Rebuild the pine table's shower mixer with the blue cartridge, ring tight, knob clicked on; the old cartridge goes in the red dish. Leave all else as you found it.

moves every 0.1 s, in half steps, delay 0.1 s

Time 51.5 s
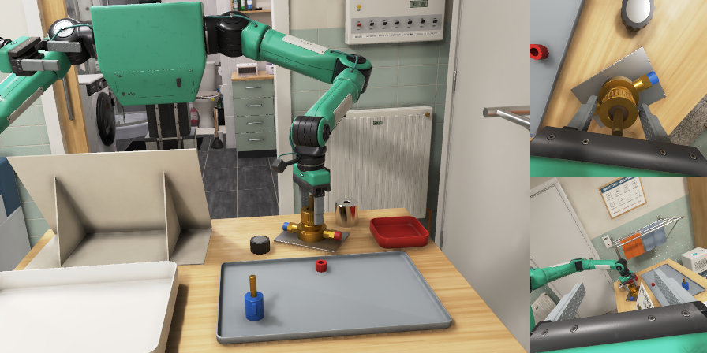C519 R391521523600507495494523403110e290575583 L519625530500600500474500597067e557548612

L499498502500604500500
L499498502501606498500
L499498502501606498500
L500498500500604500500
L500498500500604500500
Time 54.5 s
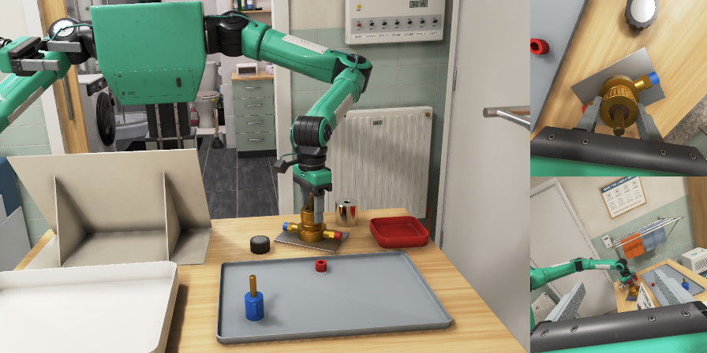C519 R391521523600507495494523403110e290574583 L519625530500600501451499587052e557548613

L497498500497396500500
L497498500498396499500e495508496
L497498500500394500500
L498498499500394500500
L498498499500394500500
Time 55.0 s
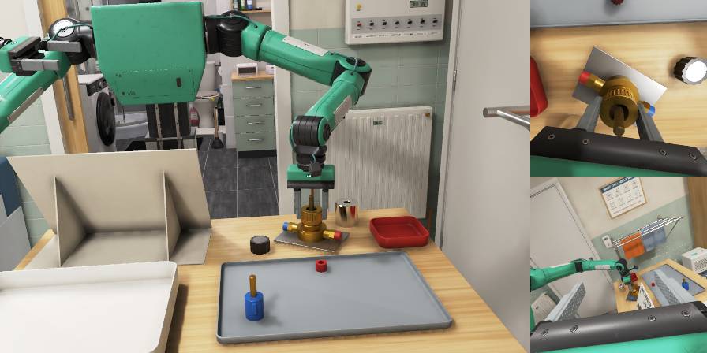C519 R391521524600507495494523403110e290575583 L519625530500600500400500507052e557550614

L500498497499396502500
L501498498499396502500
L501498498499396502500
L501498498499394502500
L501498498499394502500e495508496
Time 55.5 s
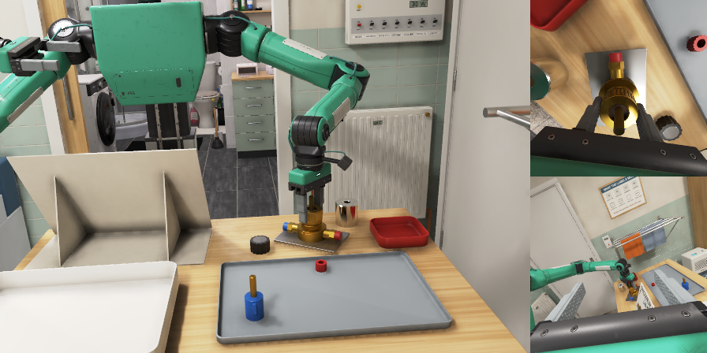C519 R390521523600507495494523403110e290575583 L519625530500600501439501421051e556554614

L501498498497394500500
L501498498497394500500
L501498498497396500500
L503498500497394500500
L503498500497404500500
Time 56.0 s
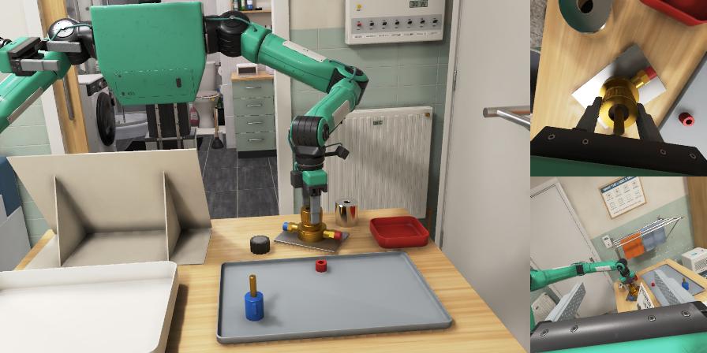C519 R391521523600507495494523403110e290575583 L518625529500600501533501406051e555557615

L503498500497420500500
L502498501498448499500
L502498501498478499500
L502498501498494499500
hold
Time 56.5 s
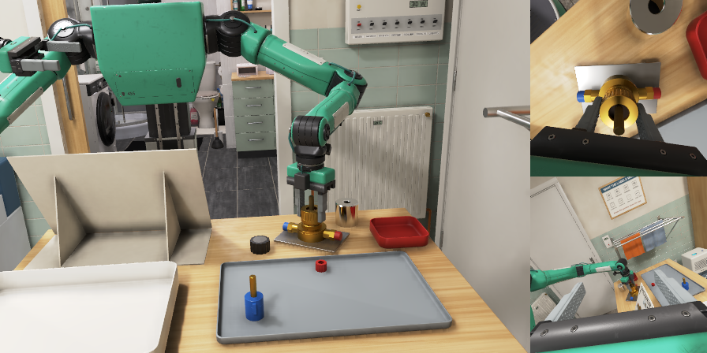C519 R391521523600507495494523403110e290575583 L518625529500600500575501434052e554559615

hold
L502498501498500499515
hold
hold
hold
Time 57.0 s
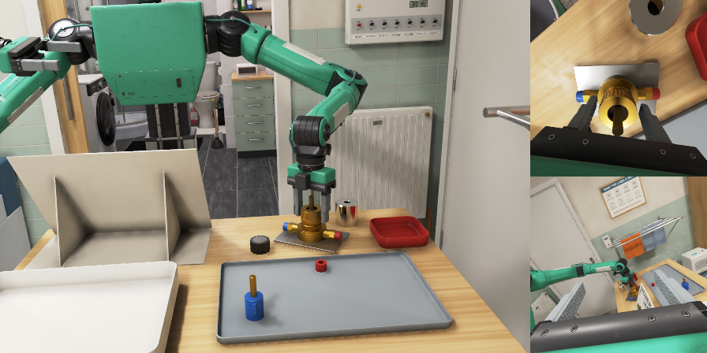C519 R391521523600507495494523403110e290575583 L519625529500600500575500434066e554559616

L497498503500514500500
L497498503500540500500
L499496502500566500500
L499496502500588497500
L500498503500602497500
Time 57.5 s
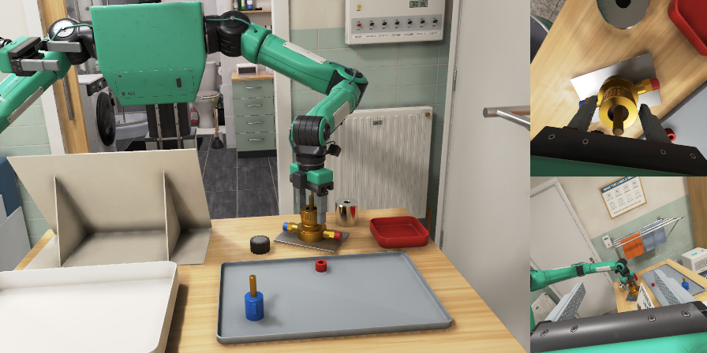C519 R391521523600507495494523403110e290575583 L519625529500600500547500412067e554558615

L500498503500606500500
L499498502500604500500
L499498504501604498500e502484491
L499498504500606497500
L500498503498604499500
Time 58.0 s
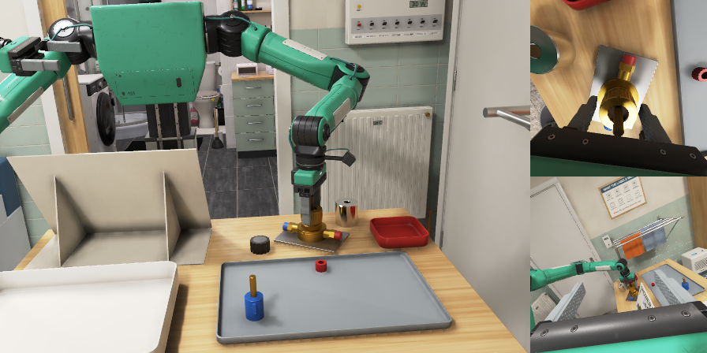C519 R391521523600507495494523403110e290575583 L519625529500600500452500412067e556554614

L499498502500604500500
L499496502500604500500
L499498504501606498500
L500498503501606498500
L499498502500606500500
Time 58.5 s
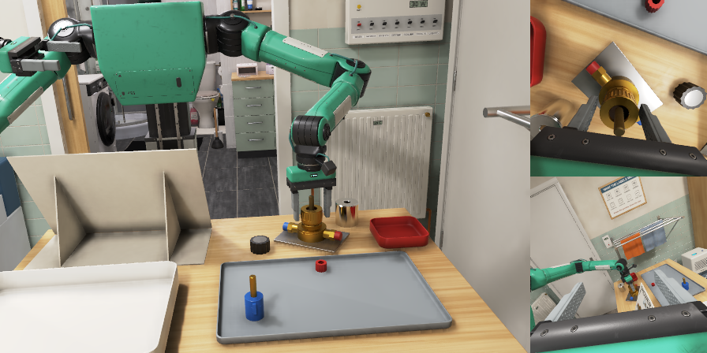C519 R391521523600507495494523403110e290574583 L519625530500600500400500492067e557551614

L499498502500606500500
L499498504500604500500
L500496503498604499500
L499498502498606499500
L499498502501606498500
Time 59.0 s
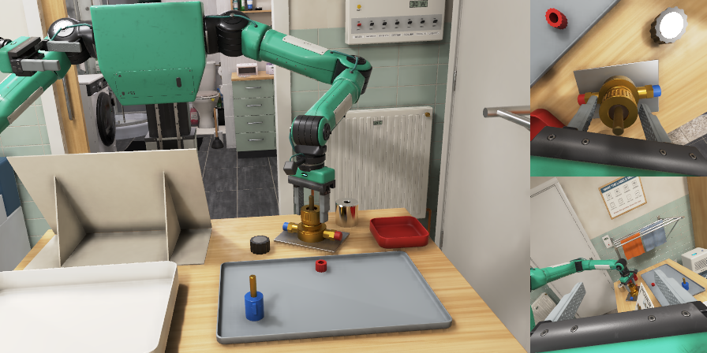C519 R391521523600507495494523403110e290574583 L519625530500600500439500579067e557549613

L500498500501604498500e499488489
L500498500500604500500
L499498502500604500500
L499498502500606500500
L499498502501606498500
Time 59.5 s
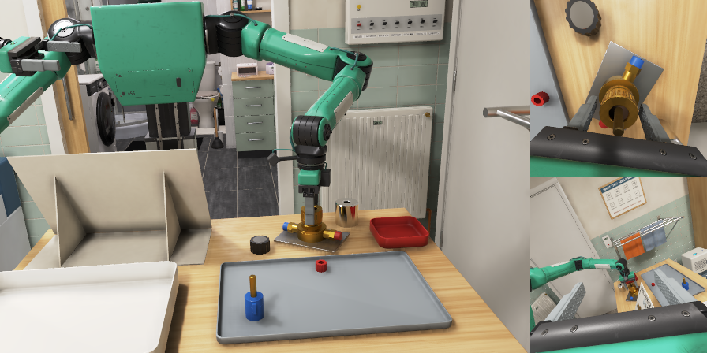C519 R391521523600507495494523403110e290575583 L519625530500600500533500594067e558546612

L500496500500604497500
L497496500498604499500
L499498502500604500500
L499498502501596498500
L499498502501578498500
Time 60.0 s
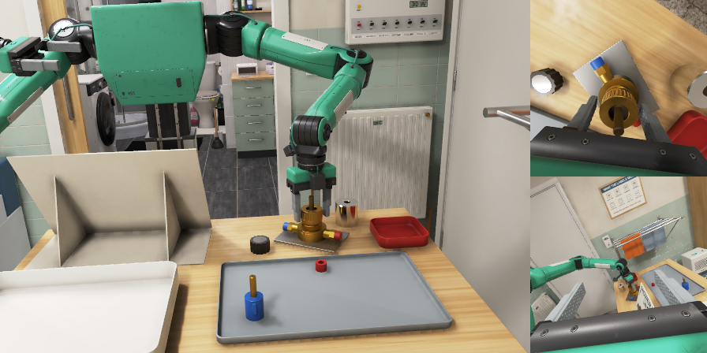C519 R391521523600507495494523403110e290575583 L519625529500600500597500525067e558544611

L499498502500552500500
L499498502500522500500
hold
hold
hold
L499498502500500500460
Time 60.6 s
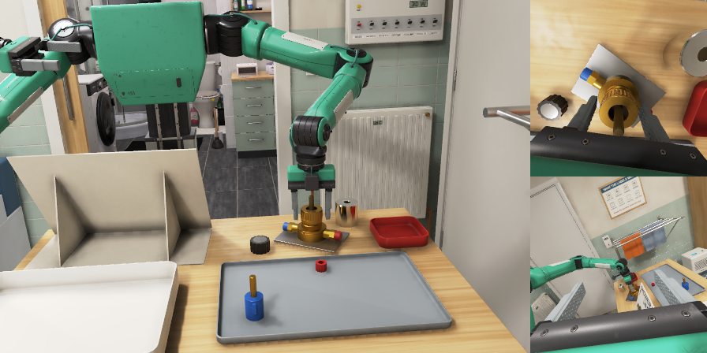C519 R391521523600507495494523403110e290575583 L519625529500600500600500494066e558544611

L499498502500500500460
L500498503500500500460
L500498503498500499490
L500498503500484500490
L500498503500458500490
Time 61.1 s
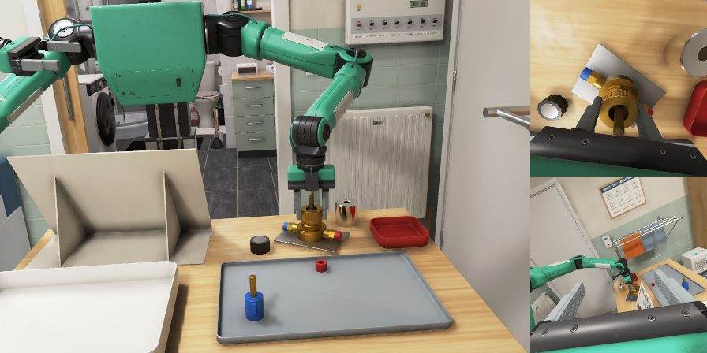C519 R391521523600507495494523403110e290575583 L519625529500600500600500495052e558544611

L500498503500432500500
L500498503499408502500e498502499
L500496503499394502500
L499496504499392502500
L499496504499392502500
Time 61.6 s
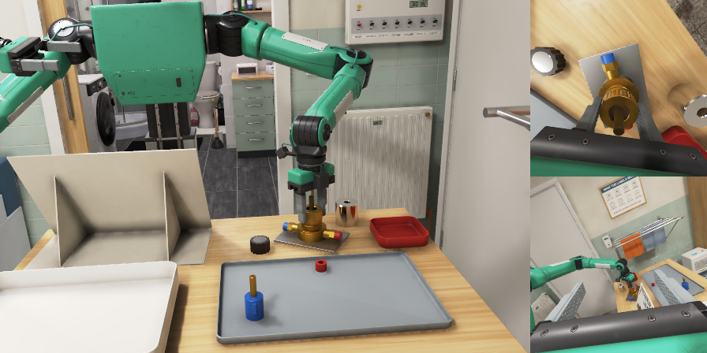C519 R391521523600507495494523403110e290574583 L519625529500600501575499567052e558545611

L497498503499392502500
L497498503499390502500
L497498503497392500500
L497498503497392500500
L497498503496390502500
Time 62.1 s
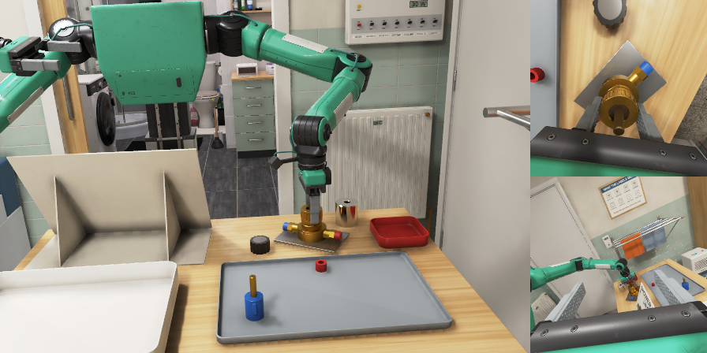C519 R391521523600507495494523403110e290574583 L519625530500600501482499598052e557547612

L497498503496392502500e500502500
L499498502497392500500
L499498502497390500500
L499498502497392500500
L498498499497392500500
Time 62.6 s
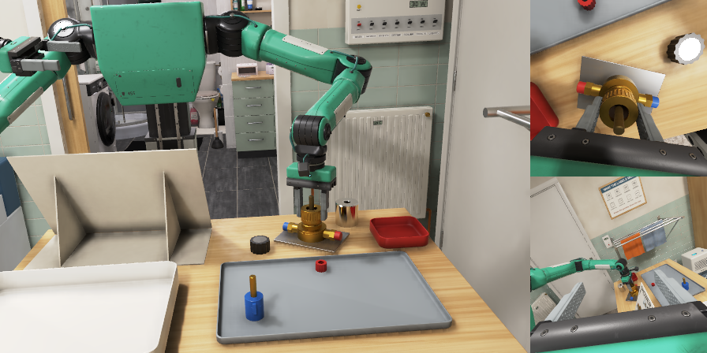C519 R391521523600507495494523403110e290575583 L519625530500600501406500535052e557549613

L498498499498390499500
L500498497500392500500
L501498498499392502500
L501498498499390502500
L501498498499392502500
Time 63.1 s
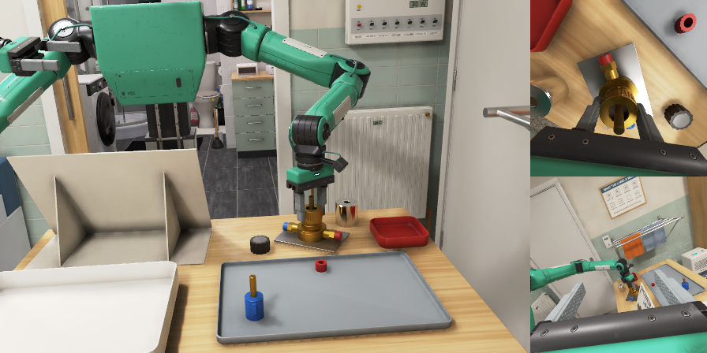C519 R390521523600507495494523403110e290575583 L519625530500600500421500438052e556552614

L501498498499390502500
L501498498499392502500
L501498498497402500500
L501498498497418500500
L501494498499444502500
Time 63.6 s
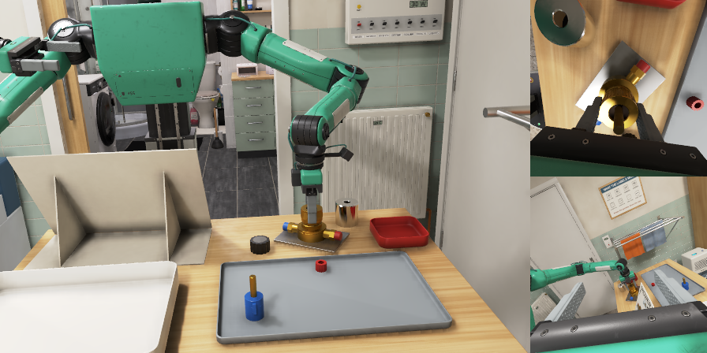C519 R391521523600507495494523403110e290575583 L519624530500600500507500400052e555556615

L501490498500476500500
L500488500498494499500
hold
L500494503
hold
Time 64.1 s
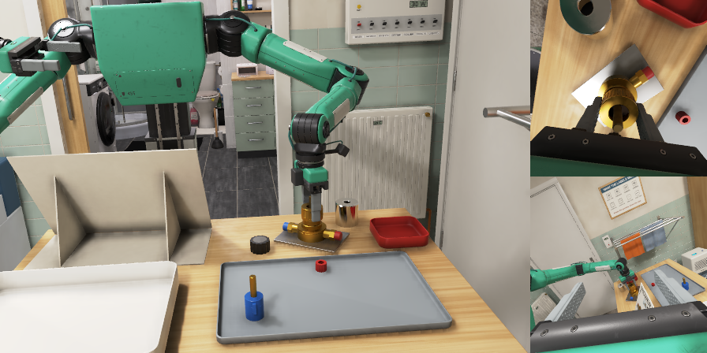C519 R391521523600507495494523403110e290575583 L519623529500600500524500403052e555556615

L499496502
L499480502
L499450502
L497428503
L497424503e509470492
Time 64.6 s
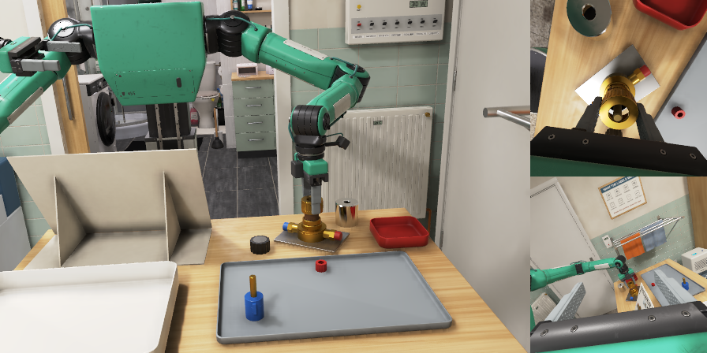C519 R391521523600507495494523403110e290575583 L519617529500600500524500403052e556555615

L499442502
L499472502
L499492502
hold
hold
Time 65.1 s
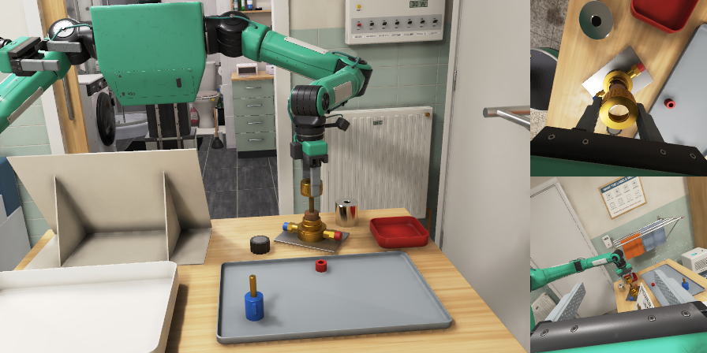C519 R391521523600507495494523403110e290575583 L519607529500600500524500403052e558550615

L481494510500512500500
L465494517500526500500
L451506521500534500500
L445520522500536500500
L445530522500538500500
